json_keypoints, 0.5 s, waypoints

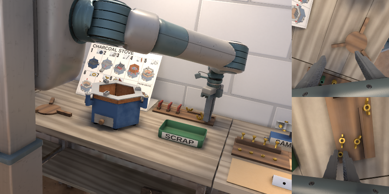R 678 -472 32, 0 0 -100, 95 -32 0, 14. L 454 259 187, 0 0 -100, -87 -50 0, 82. Base. Camera -647 -620 589, 88 31 -35, 37 -92 11
{"right": {"points": [677.5, -471.6, 152.1, 661.6, -466.2, 32.1, 693.7, -476.9, 32.1]}, "left": {"points": [453.7, 259.2, 307.1, 409.7, 234.0, 187.1, 497.9, 284.3, 187.2]}, "base": [0.0, 0.0, 0.000]}

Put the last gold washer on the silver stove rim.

{"right": {"points": [576.6, -357.6, 252.9, 566.6, -354.5, 133.0, 585.5, -361.0, 132.9]}, "left": {"points": [453.3, 259.3, 307.4, 409.3, 234.1, 187.3, 497.5, 284.4, 187.4]}, "base": [-0.1, 0.0, 0.000]}
